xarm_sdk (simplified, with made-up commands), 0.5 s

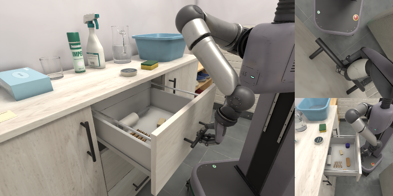R 289 43 655, 60 -59 -54, -38 38 -84, 0, tips 14 35 103, 18 43 106, 5 38 103, -10 43 101. Camera 522 487 1025, -9 -90 -43, -99 10 -1
arm.set_servo_cartesian([289.1, 42.9, 655.3, -122.5, 0.0, -134.9])
arm.set_gripper_position(0)
arm.move_thumb(13.9, 35.2, 103.2)
arm.move_index(18.0, 43.5, 105.8)
arm.move_middle(5.1, 38.0, 102.9)
arm.move_ring(-9.7, 42.8, 101.2)

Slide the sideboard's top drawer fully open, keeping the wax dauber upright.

arm.set_servo_cartesian([270.0, 60.7, 657.7, -123.1, -0.1, -134.5])
arm.move_thumb(16.9, 68.2, 82.2)
arm.move_index(14.6, 16.5, 90.0)
arm.move_middle(4.3, 30.5, 97.4)
arm.move_ring(-10.0, 38.9, 99.5)
